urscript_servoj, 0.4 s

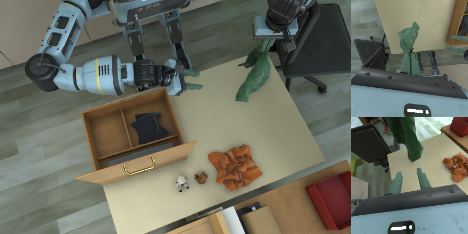R joints 117 42 -90 117 97 -32 -9, 470 9 1026, 15 83 -53, 98 -18 1, 39. L joints 149 35 -93 85 115 -109 33, 504 206 1188, 0 2 -100, -34 -94 -2, 2. Torso joints 404. Base. Camera 902 -242 2017, -31 13 -94, 35 94 1
servoj([2.0383, 0.7381, -1.5646, 2.0497, 1.6938, -0.5667, -0.1529]) # right
rq_move(165) # right
servoj([2.6077, 0.6073, -1.6195, 1.4749, 2.0107, -1.8978, 0.5768]) # left
rq_move(251) # left
set_torso([0.404])
set_base([0.000, 0.000, 0.0000])

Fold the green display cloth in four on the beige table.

rq_move(249) # left
